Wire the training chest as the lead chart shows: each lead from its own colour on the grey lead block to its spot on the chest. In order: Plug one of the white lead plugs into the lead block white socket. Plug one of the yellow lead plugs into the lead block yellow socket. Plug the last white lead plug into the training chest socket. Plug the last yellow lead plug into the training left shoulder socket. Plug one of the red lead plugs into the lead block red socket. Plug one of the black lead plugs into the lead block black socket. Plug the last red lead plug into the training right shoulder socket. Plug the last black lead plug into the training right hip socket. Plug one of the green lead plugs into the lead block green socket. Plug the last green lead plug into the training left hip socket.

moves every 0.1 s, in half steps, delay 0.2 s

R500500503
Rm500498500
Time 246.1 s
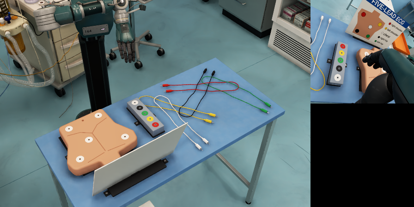C544 R464766606500600501524501403096t515488623i521606624m504606625r487607622l472604602e380718604

Ri498500500m500481499r500489501l500498501
Ri496500500m500456485r500458494l502476507
Ri495500500m502444462r502436467l506446496
Rm502458456r503448447l507439468
Ri498500500m502482468r502476456l504462454
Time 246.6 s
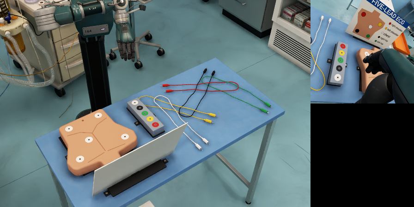C544 R464766606500600501524501403086t515488623i518605624m504573618r487578620l473590608e379718603

Rl502488463
Rm500499494l500500483
Rm500500496r500501495l501500494
R502494504r500501496
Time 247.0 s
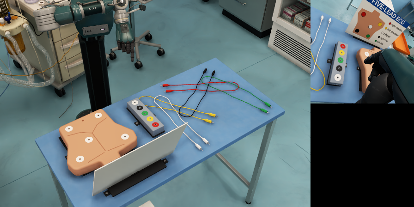C544 R464766606500600501524501403072t515488623i516605624m506544578r490539571l478539563e379718603

R502482504m500500498e500484500
R500466503e500468500
R502452501e500456500
R500446503e500454500
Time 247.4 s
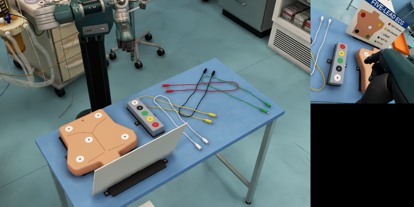C544 R464764606500600501524501403072t515488623i516605624m506544575r490540567l479539560e380717604

R500448503e500454500
R500454503e500456500
R502458501e500458500
R502460501e501460498
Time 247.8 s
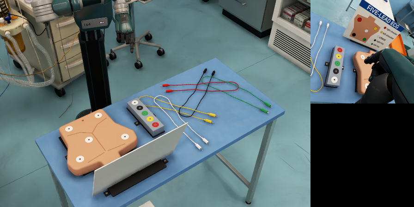C544 R464753606500600501524501403072t515488623i516605624m506544574r490540567l479539559e379708604

R502462504e501460498
R502470504e502464497
R502484504e500478497
Re500494497
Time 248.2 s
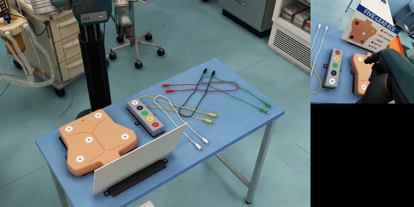C544 R464745606500600501524501403072t515488623i516605624m506544574r490540567l479539559e379699604

R500500503
hold
hold
hold
B503502506
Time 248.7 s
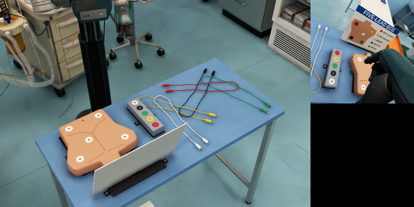C544 R464744606500600501524501403072t515488623i516605624m506544574r490540567l479539559e380696603

B508507518
B514513533
B519519546
B524523558
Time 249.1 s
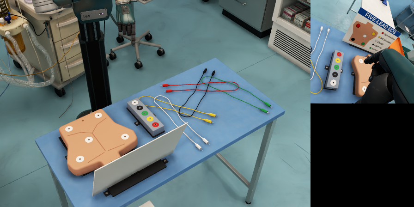C544 R468743607500600501527501404072t515488623i516605624m506544574r490540567l479539559e383696602

B528527567
B530530574
B532532577
B532533579
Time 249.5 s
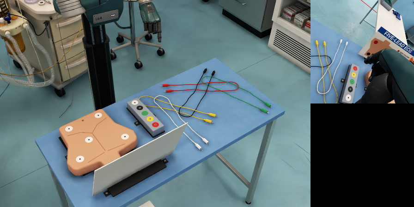C544 R497744612500600501543501410072t515488623i516605624m506544574r490540567l479539559e410696593

B532532578
B529531574
B527527567
B523523558
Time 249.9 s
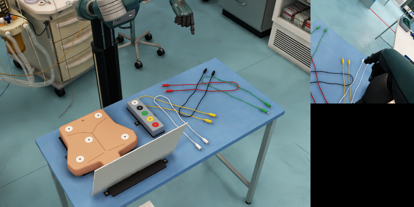C544 R531744626499600501562501421072t515488623i516605624m506544574r490540567l479539559e450696588

B519518547
B514513534
B509508520
hold
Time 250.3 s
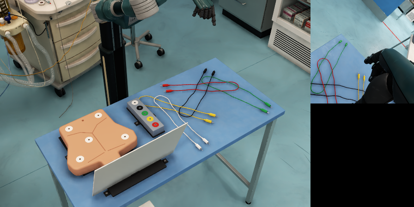C544 R553744641499600501573501432072t515488623i516605624m506544574r490540567l479539559e482696591

hold
hold
hold
hold
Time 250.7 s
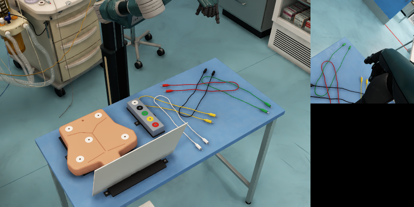C544 R556744643499600501575501434072t515488623i516605624m506544574r490540567l479539559e488696592

hold
hold
hold
hold
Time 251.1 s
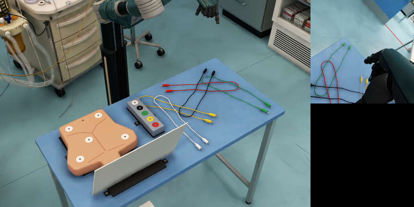C544 R556744642499600501575501434072t515488623i516605624m506544574r490540567l479539559e488696592

R496514482501510498500t500504501i500496501
R494532458502520497500t500510501i500491501
R491550428505532496500t500511501i500489501
R489562414506540495500t500512500i500487497
R487568406506544495500t500510495i499487489
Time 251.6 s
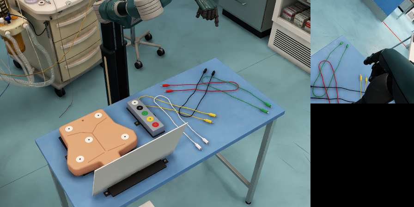C544 R555747639500600502570501429065t515492624i516601625m506544574r490540567l479539559e487698589

R486568408505542494500t500512488i500486483
R486566408503542492500t501512483i501489486e465540459
R488566409503544492500t501509487i502490493e468536466
R488566409503544492500t501511492i502490498e469542467
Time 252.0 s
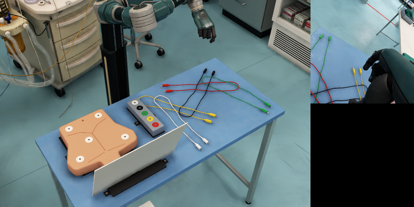C544 R553760620505600506547502412040t515508620i515582615m506544574r490540567l479539559e481706580

R488568409503544492500t500510498i500495500e471542471
R489568407502544491500t501511499i500495500
R488568409500544493500t500504500i500498499r500500499
R488568409500542493500t500504498i502490496m500500498r500500497l500500498
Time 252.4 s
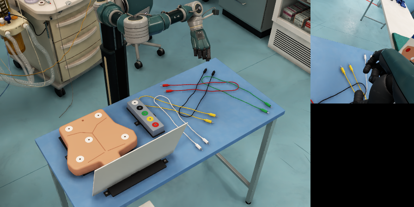C544 R550774600512599506518503402021t517521607i517570608m506544574r490540567l479539559e474715574

R489568410499542492500t500497500i501497500m501500500r500500499l500501500
R489568410499542492500t500501500i500499501m500500501l500500501
R488568412499542492500t500502500i500499501m500500501l500500501e487538490
R488568412499542492500t501511496i501490495m500500498r500500498l500500498
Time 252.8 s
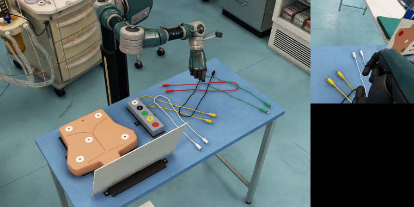C544 R548789580519598501487504401011t517527606i518563606m506543573r490540565l479539558e469724569

R489568410497542490500t501501500i500499500m500501500r500500501l501500500
R489570410496544492500t500499501i499504502m500500501r500500501l500500501
R488568412496542492500
R490568413496542492500e516544509
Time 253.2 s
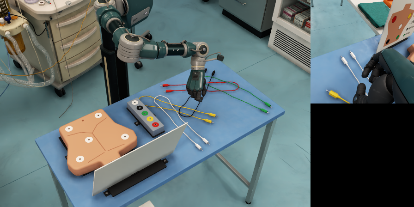C544 R545803561524597494458504409004t518532604i519559605m506543573r490540565l479539558e468733568

R490570413496542492500i500501500e522544514
R490572416495540494500e532550521
R489570420495538494500e538556526
R494558438494530495500e536548529
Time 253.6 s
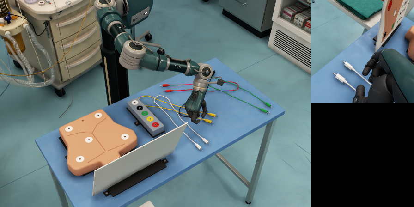C544 R543818542525595484433505426011t517529606i517566608m506543574r490540566l478539560e471742570

R496544462495520496500
R499522484
hold
hold
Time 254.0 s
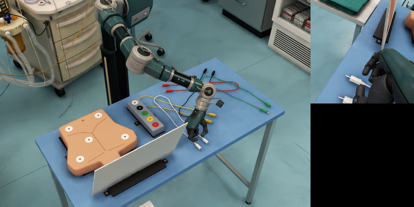C544 R541831527524594475419505442011t517529606i518566608m506543574r490540566l478539560e477752574

R499498504500500500500
R498500503500502500500
R491518498500504500500
R484536495500506500500
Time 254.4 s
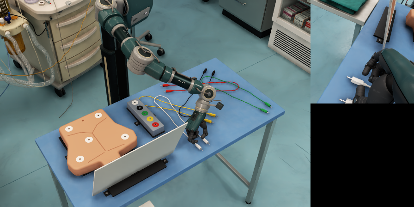C544 R541832527524594475418505443011t517529606i518566608m506543574r490540566l478539560e477752575

R485540497
R494530501
R499522502
R500518503
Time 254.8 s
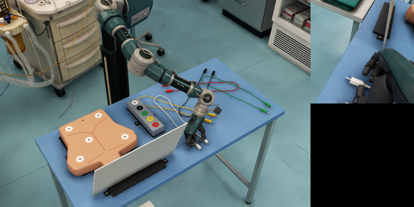C544 R538838526523594474417505445011t517529606i518566608m506543574r490540566l478539560e478756576

hold
hold
R499504504
hold
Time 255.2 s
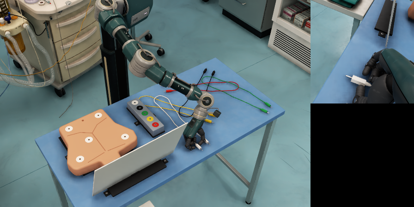C544 R538841525523594474416505445011t517529606i518565607m506543574r490540566l478539560e479759578

Rt501503500i500498501
Rt500505500i500496501
R499502504
R501502506t500503500i500496501
Ri500496501
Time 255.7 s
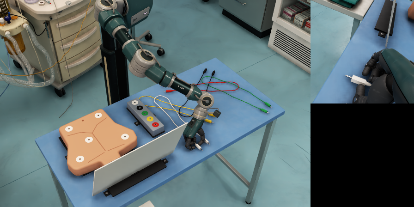C544 R538841525523594474416505445008t518531606i518564607m506543574r490540566l478539560e479759578

Rt500501500i500496501
R499500504i500501501
Rt501506496i501493496m500500498r500500499l501500499
Rt502515491i503486491m500500497r500500497l501500497
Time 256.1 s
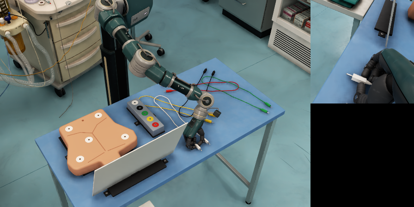C544 R538841525523594474416505445003t517534607i518559608m506543574r490540566l478539560e479759578

Rt503521486i505480486m500500497
R499500504t502518489i503483489m500500497r500500497l501500497
Rt502516491i503485492m500500497r500500497l501501497
Rt502518490i503483490m500500497
